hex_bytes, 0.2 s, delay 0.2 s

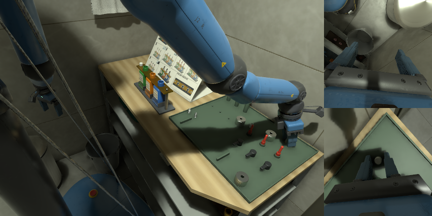R 500 545 524, 35 94 -3, -9 0 -100, 32. L -579 683 842, 0 100 0, -92 0 40, 94. Base. Camera 1290, 2 61 79, 100 -2 0

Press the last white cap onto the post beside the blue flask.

8017FC806800800800EB7800800800800800800000800800800
